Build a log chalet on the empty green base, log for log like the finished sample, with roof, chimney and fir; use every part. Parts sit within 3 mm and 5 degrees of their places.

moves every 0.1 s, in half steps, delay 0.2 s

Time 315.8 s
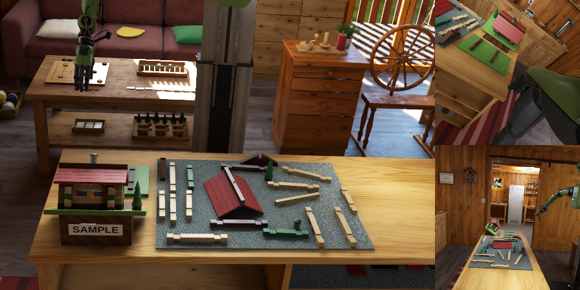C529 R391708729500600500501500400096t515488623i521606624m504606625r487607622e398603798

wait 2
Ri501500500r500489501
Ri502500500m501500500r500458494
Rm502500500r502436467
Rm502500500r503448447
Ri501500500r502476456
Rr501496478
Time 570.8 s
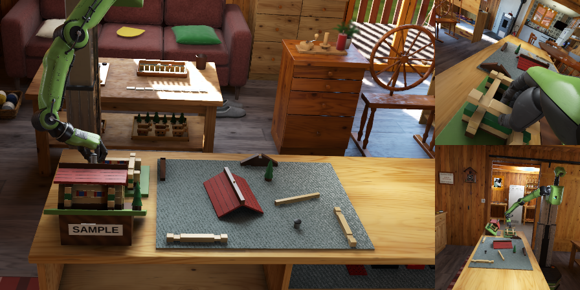C529 R416736636515596522598483508014t515532624i524561625m506561625r490543556e393643668

R500502500
hold
hold
R500500500500500500500
hold
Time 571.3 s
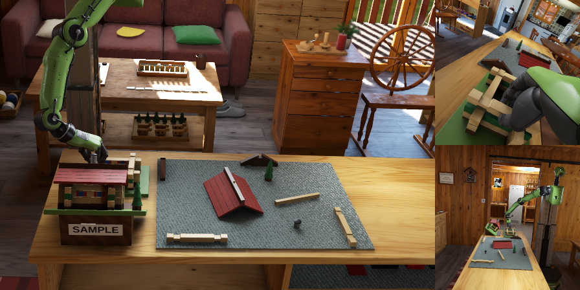C529 R416737636513597521599485508014t515532624i524561625m506561625r490543556e392642668

R500504500501502501500
R501506501498502504500
R500510503497500506500
R501508501
R501508501497500503500
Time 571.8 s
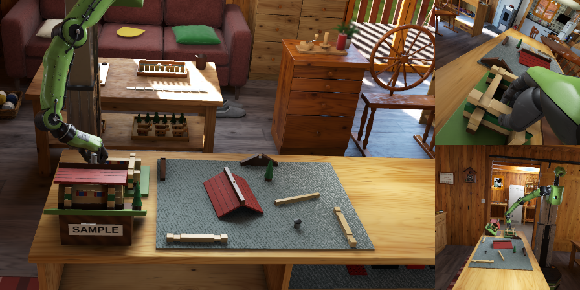C529 R416738636511597520599487507014t515532624i524561625m506561625r490543556e392641668

R501510501496500504500
R500508500496498504500
hold
hold
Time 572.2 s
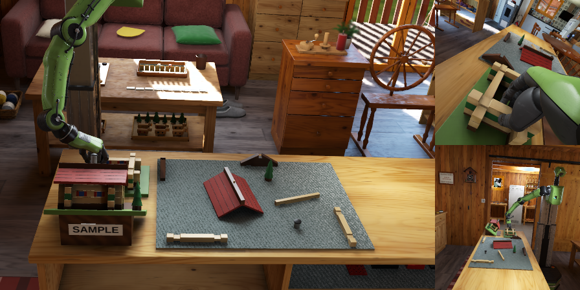C529 R416740636508598518599490507013t516532624i524561625m506561625r490543556e391641667

Rt501509497i499495498m500497499
Rt500503499i500498499m500499499
Rt500499500i500501500m500501500
Rt500498500i500502500m500502500
Rt500497500i500503500m500503500
Rt500497500i500503500m500503500
Rm500502500
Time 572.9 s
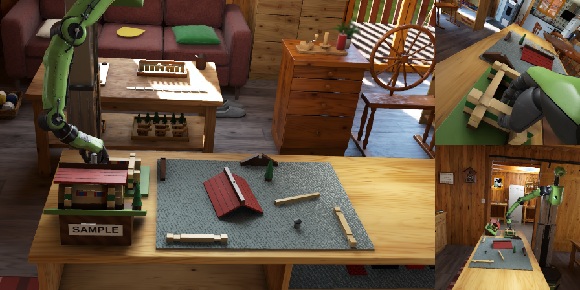C529 R416740636508598517599491508017t516530624i524563625m506563625r490543556e391640667

Rr500498504
R500498500501500499500t500497500i499503500m500503500r500497506
R499486499506500495500r500497507
R497474497510500491500t499499500i499501500m500502500r500499506
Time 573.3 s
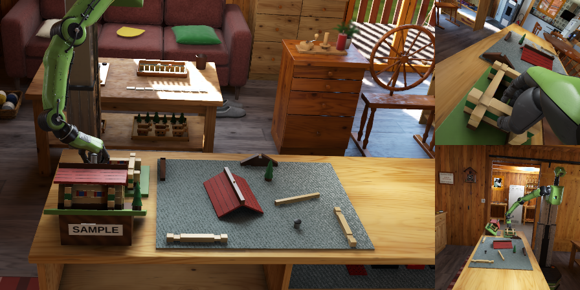C529 R416740636508598517599491508022t516528624i525565625m506565625r490543557e391640667

R499464496512498486500r500500504
R505458493511496485500
R525456483506492486500r500500501
R552460471499490490500
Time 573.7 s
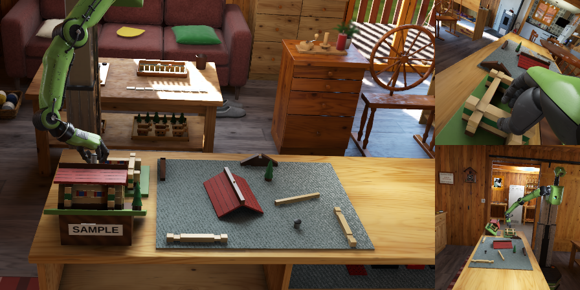C529 R416734635515596524598483508026t515526624i523567625m507568625r490540565e393642667

R584472459492492491500
R607486451485496489500
R619494446479502489500
R622494444476506489500
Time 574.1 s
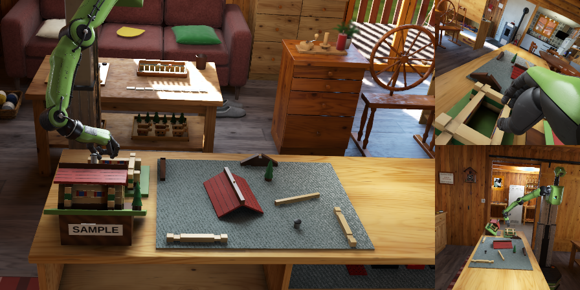C529 R429727628521595522596475514026t515527624i523567625m507568625r490540566e399641664

R620492442475510487500
R619488441474512486500
R618482439474516486500
R616476438475518487500
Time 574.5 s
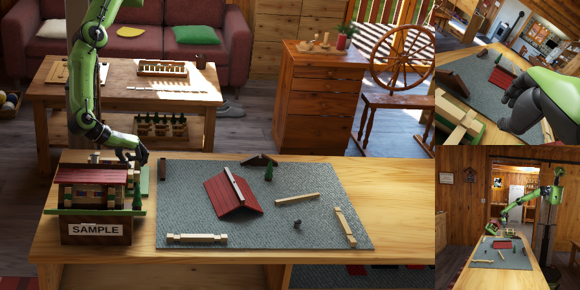C529 R455725616530595505594470514026t515527624i523567625m507568625r490540566e410642661

R612468439475520487500
R611462437477522486500
R606454436477524486500
R601446433478526488500
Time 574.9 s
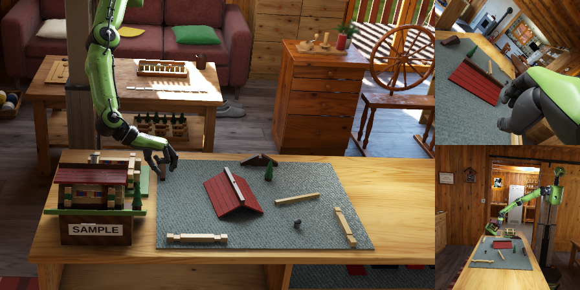C529 R479719602538591485593463508026t515527624i523567625m507568625r490540566e420642660

R595438432478528488500
R590434432481530488500
R583426433482532486500
R574422436484534488500
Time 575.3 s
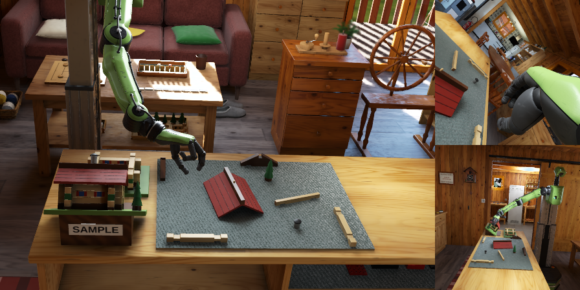C529 R500707588541584464589455497026t515527624i523567625m507568625r490540566e430641659

R564416437486538488500
R555412439489540488500
R545408440493540490500
R537406442496542490500e543476496
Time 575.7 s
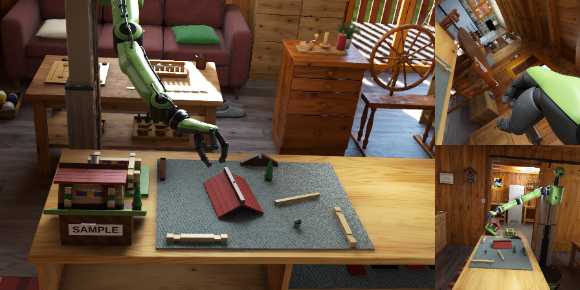C529 R515690574536576446582446480026t515527624i523567625m507568625r490540566e440638659

R524404446501544489500
R512402451503544489500
R502406458508546490500
R493404463512546489500
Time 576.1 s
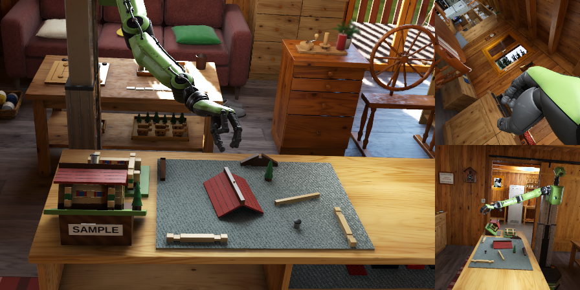C529 R521670562523573436568441457026t515527624i523567625m507568625r490540566e448632658

R486412470518544490500
R476418479523542490500
R471426491529538490500
R464432503532536490500
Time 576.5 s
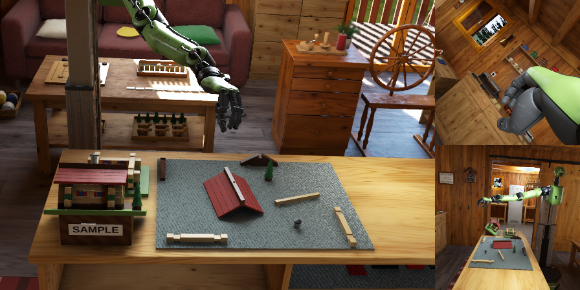C529 R519652555508579439546443432026t515527624i523567625m507568625r490540566e457624658

R462440515537532490500
R462448526540528491500
R467460530537522493500
R475470528531516493500
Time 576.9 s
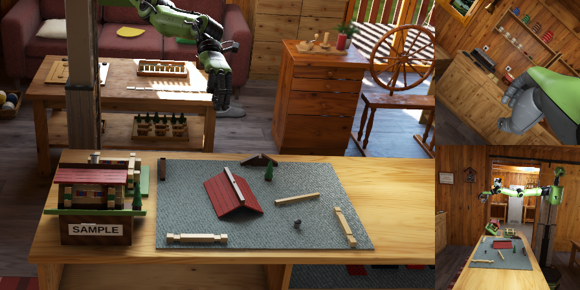C529 R512639556501591460522460411026t515527624i523567625m507568625r490540566e462613658

R480476529527512494500
R482478527526510496500
R488486519516504497500
R494494508507502499500
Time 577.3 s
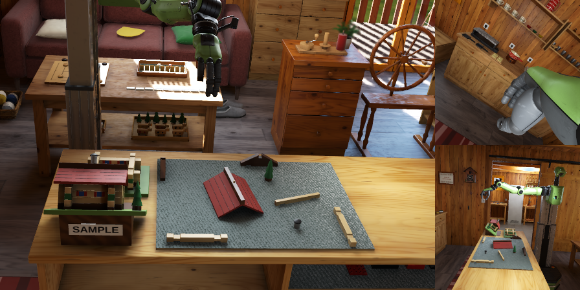C529 R506633563503598481510481402026t515527624i523567625m507568625r490540566e463606657

hold
R500500500500500500500
hold
hold
R501506501
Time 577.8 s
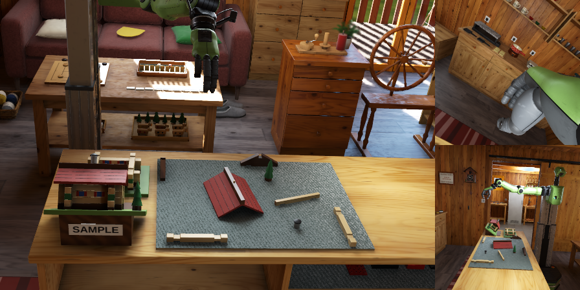C529 R505632565504599486509486401026t515527624i523567625m507568625r490540566e462604657

R501514501e500514500
R501526501e500528500
R500536500e500538500
R500542500e500540500
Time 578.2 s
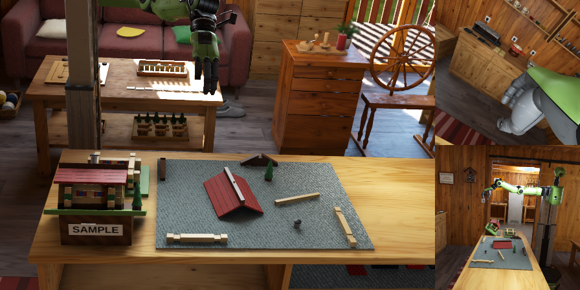C529 R505634565504599486509486401026t515527624i523567625m507568625r490540566e463604657

R499552501e500544500
R499554501e501546501
R499550501e500546500
R501544501e500546500
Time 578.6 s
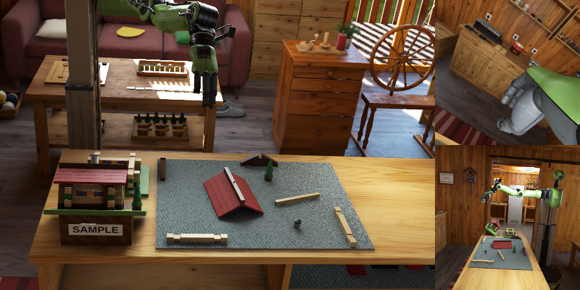C529 R505644565503599487508486401026t515527624i523567625m507568625r490540566e463613657

R501546501e500546500
R499546501e500546500
R499546501e500546500
R499544501e500546500
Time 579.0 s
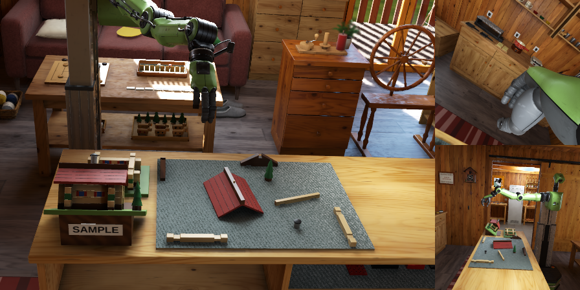C529 R505654565503599486508486401026t515527624i523567625m507568625r490540566e463623657

R500548503e500546500
R500548503e500546500
R499546501e500546500
R499546501e500546500
